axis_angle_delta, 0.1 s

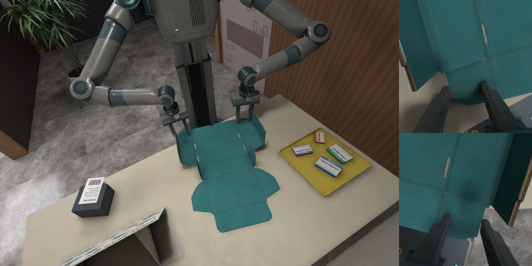R 424 -165 16, 2 6 -100, 10 -99 -6, 51. L 423 168 15, 2 -5 -100, -10 -99 5, 51. Base. Camera 1138 -106 790, -67 3 -74, 20 97 -14

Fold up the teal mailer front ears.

right position: -0.2 0.4 0.9; rotation: 0.13 -0.97 -0.18 7.0; gripper: 5.0
left position: -0.2 -0.5 0.9; rotation: -0.15 -0.97 0.19 6.7; gripper: 5.1
base: 0.0 0.0 0.0
